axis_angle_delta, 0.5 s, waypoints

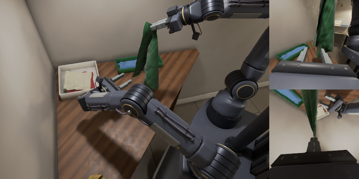R 476 -114 447, 82 13 -56, -16 99 0, 2. L 553 -20 175, -32 -95 -3, -95 32 0, 46. Base. Camera 225 520 889, 28 -55 -78, -87 -50 4

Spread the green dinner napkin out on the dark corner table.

right position: 0.0 0.0 0.0; gripper: 0.4
left position: -0.9 -2.9 -0.2
base: 0.0 0.0 0.0
